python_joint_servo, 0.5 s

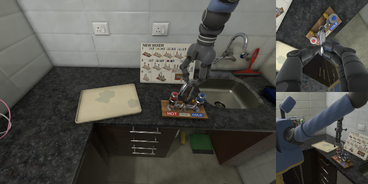R joints 147 51 -131 132 -73 29 -47, 552 -307 267, 0 1 -100, -87 -50 -1, 11, tips 0 -18 175, 15 16 177, -15 15 177. Torso joints 660. Base. Head -6 44. Camera 136 -15 620, 71 -7 -70, -10 -99 0
arm.servo_j([2.561, 0.887, -2.283, 2.304, -1.271, 0.498, -0.818])
arm.gripper.move(0.011)
arm.move_thumb(0.000, -0.018, 0.175)
arm.move_index(0.015, 0.016, 0.177)
arm.move_middle(-0.015, 0.015, 0.177)
torso.move(0.660)
base.move(0.000, 0.000, 0.000)
head.move(-0.102, 0.766)

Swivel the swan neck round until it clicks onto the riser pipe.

arm.servo_j([2.610, 0.934, -2.318, 2.336, -1.297, 0.499, -1.512])
arm.gripper.move(0.000)
arm.move_thumb(0.000, 0.013, 0.158)
arm.move_index(0.015, -0.010, 0.165)
arm.move_middle(-0.015, -0.010, 0.165)
torso.move(0.659)
head.move(-0.100, 0.766)
